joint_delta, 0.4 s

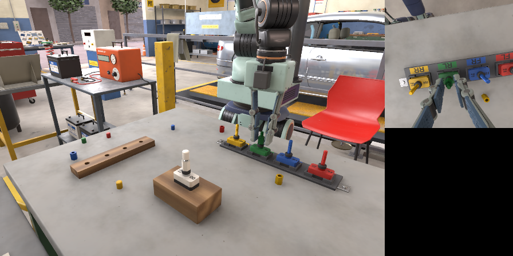R joints -8 28 34 111 -21 47 -132, 393 263 944, 0 0 -100, -11 99 0, 24. Torso joints 358. Base. Camera 917 512 1201, -67 -63 -39, -68 73 -1

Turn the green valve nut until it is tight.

R500500500500500500500477
